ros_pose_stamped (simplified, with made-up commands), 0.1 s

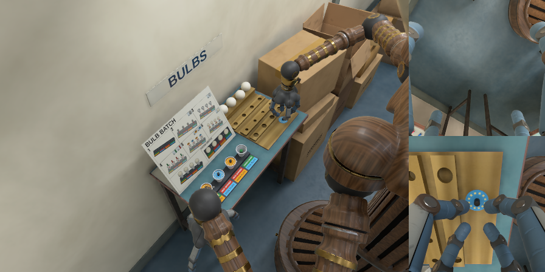R 528 -233 61, 0 0 -100, -72 69 0, 38, tips 0 -29 179, 29 0 179, 0 29 179, -28 0 179. L 318 538 262, 0 0 -100, 0 -100 0, 195, tips 0 110 179, 110 0 179, 0 -110 179, -110 0 179. Base. Camera 52 723 1219, 48 -40 -78, -74 -66 -11
right_pose: {position: {x: 0.5279, y: -0.2328, z: 0.0612}, orientation: {x: -0.393, y: 0.920, z: 0.000, w: 0.001}}
right_gripper: {position: 0.0383}
right_thumb: {thumb_x: 0.0000, thumb_y: -0.0290, thumb_z: 0.1785}
right_index: {index_x: 0.0286, index_y: 0.0001, index_z: 0.1790}
right_middle: {middle_x: 0.0001, middle_y: 0.0289, middle_z: 0.1787}
right_ring: {ring_x: -0.0283, ring_y: 0.0002, ring_z: 0.1791}
left_pose: {position: {x: 0.3181, y: 0.5380, z: 0.2617}, orientation: {x: 1.000, y: 0.000, z: -0.001, w: 0.001}}
left_gripper: {position: 0.1954}
left_thumb: {thumb_x: 0.0000, thumb_y: 0.1098, thumb_z: 0.1788}
left_index: {index_x: 0.1098, index_y: 0.0000, index_z: 0.1788}
left_middle: {middle_x: 0.0000, middle_y: -0.1098, middle_z: 0.1788}
left_ring: {ring_x: -0.1098, ring_y: 0.0000, ring_z: 0.1788}
base: {forward: 0.0000, left: 0.0000, turn_left: 0.000}

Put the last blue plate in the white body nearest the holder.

right_pose: {position: {x: 0.5284, y: -0.2373, z: 0.0459}, orientation: {x: -0.392, y: 0.920, z: 0.000, w: 0.001}}
right_gripper: {position: 0.0298}
right_thumb: {thumb_x: 0.0000, thumb_y: -0.0256, thumb_z: 0.1786}
right_index: {index_x: 0.0230, index_y: 0.0001, index_z: 0.1791}
right_middle: {middle_x: 0.0001, middle_y: 0.0242, middle_z: 0.1787}
right_ring: {ring_x: -0.0227, ring_y: 0.0002, ring_z: 0.1791}
left_pose: {position: {x: 0.3181, y: 0.5379, z: 0.2616}, orientation: {x: 1.000, y: 0.000, z: -0.001, w: 0.000}}
base: {forward: 0.0000, left: 0.0001, turn_left: 0.000}
